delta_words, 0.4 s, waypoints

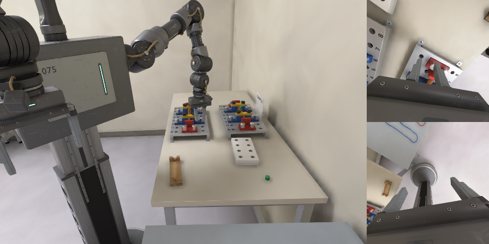R -283 221 352, 0 100 0, -71 -1 -70, 110. L 61 481 1036, -1 100 0, -96 0 -26, 31. Camera 611, -3 43 90, 100 6 0

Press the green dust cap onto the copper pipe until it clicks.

R right 0 tipaway 0 L right 71 down 17 near 101 ccw 29
